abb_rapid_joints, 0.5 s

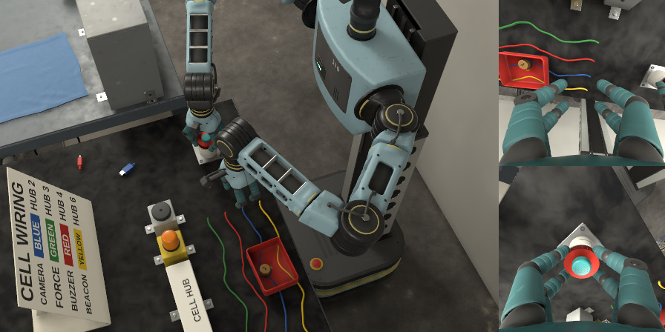R joints 115 17 -120 98 -68 66 112, 446 -37 989, 0 0 -100, -74 67 0, 30, tips 19 -24 131, 19 22 130, -19 22 130, -19 -22 130. L joints 93 53 -80 114 -83 100 -18, 426 188 1072, 0 0 -100, 17 -99 0, 41, tips 19 28 131, 19 -28 132, -19 -28 131, -19 28 131. Torso joints 732. Base. Camera 621 884 2344, -16 -50 -85, -94 33 -2
T_ROB_R: MoveAbsJ [115.2,17.4,-119.9,98.5,-67.7,66.4,112.4], vmax, fine, tool0;
T_ROB_R: g_MoveTo 29.8;
T_ROB_R: Set_thumb [19.0,-23.5,130.6];
T_ROB_R: Set_index [18.6,22.4,130.3];
T_ROB_R: Set_middle [-18.6,22.1,130.2];
T_ROB_R: Set_ring [-18.6,-21.6,130.3];
T_ROB_L: MoveAbsJ [93.1,52.9,-80.1,114.1,-83.2,100.4,-18.4], vmax, fine, tool0;
T_ROB_L: g_MoveTo 40.7;
T_ROB_L: Set_thumb [18.6,28.4,131.2];
T_ROB_L: Set_index [18.6,-28.5,131.6];
T_ROB_L: Set_middle [-18.6,-27.8,131.3];
T_ROB_L: Set_ring [-18.6,27.8,130.8];
Set_torso [731.6];
Set_base [0.0,0.0,0.0];

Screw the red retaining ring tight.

T_ROB_R: MoveAbsJ [116.8,16.5,-121.7,98.7,-66.0,64.9,132.0], vmax, fine, tool0;
T_ROB_R: g_MoveTo 13.7;
T_ROB_R: Set_thumb [18.8,-18.9,129.4];
T_ROB_R: Set_index [18.6,15.7,128.9];
T_ROB_R: Set_middle [-18.6,16.0,129.1];
T_ROB_R: Set_ring [-18.6,-15.3,129.1];
T_ROB_L: MoveAbsJ [93.1,53.0,-80.0,114.3,-83.2,100.4,-18.4], vmax, fine, tool0;
T_ROB_L: g_MoveTo 40.5;
T_ROB_L: Set_thumb [18.6,28.2,131.2];
T_ROB_L: Set_index [18.6,-28.8,131.6];
T_ROB_L: Set_middle [-18.6,-27.7,131.1];
T_ROB_L: Set_ring [-18.6,27.5,130.8];
Set_base [-0.2,0.1,0.0];
